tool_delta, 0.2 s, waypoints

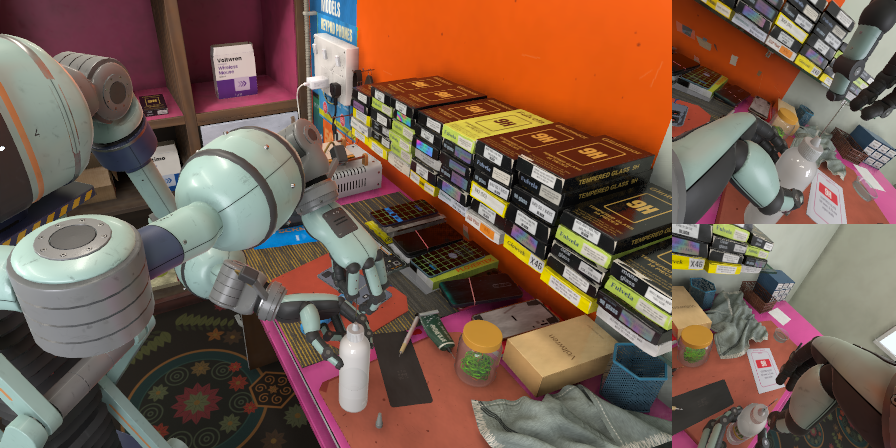R 26 447 523, 2 100 0, 67 -2 -75, 34, tips 15 22 125, 24 71 125, 6 71 125, -10 40 66. L 21 568 528, 55 41 -73, -80 0 -60, 39, tips 17 -18 124, 24 -74 125, 5 -72 125, -10 -43 56. Camera 671, 0 53 85, 100 0 0

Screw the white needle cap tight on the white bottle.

R500509466498500491499t500500500i500500500m500501500r500500499 L499500500500500500485t500475494i500512498m500511496r500500500
